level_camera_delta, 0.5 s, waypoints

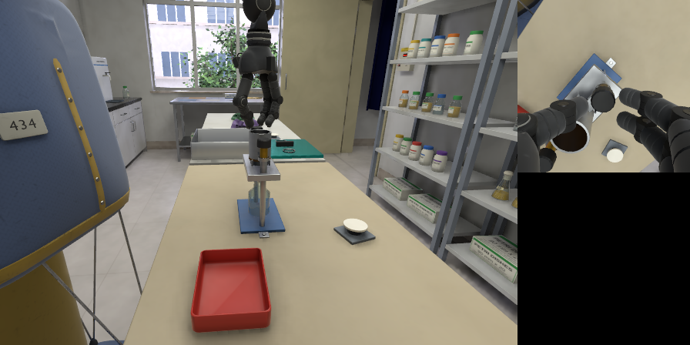R -1 118 734, 0 100 0, 70 0 71, 34, tips 0 -29 176, 15 27 178, -15 27 178. Base. Camera 368, 1 34 94, 100 -2 0

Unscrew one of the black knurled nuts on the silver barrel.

R499506500500500500496t500504500i500495500m500495500 B500500500
